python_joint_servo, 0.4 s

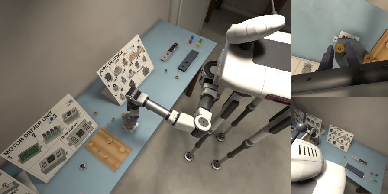R joints -94 99 79 101 78 100 152, 605 334 968, -1 0 -100, -32 95 0, 29. Torso joints 581. Base. Camera 371 776 1968, 19 -49 -85, -94 -35 -1
arm.servo_j([-1.634, 1.735, 1.372, 1.758, 1.367, 1.742, 2.654])
arm.gripper.move(0.029)
torso.move(0.581)
base.move(0.000, 0.000, 0.000)

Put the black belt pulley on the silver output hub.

arm.servo_j([-1.622, 1.778, 1.329, 1.714, 1.326, 1.777, 2.633])
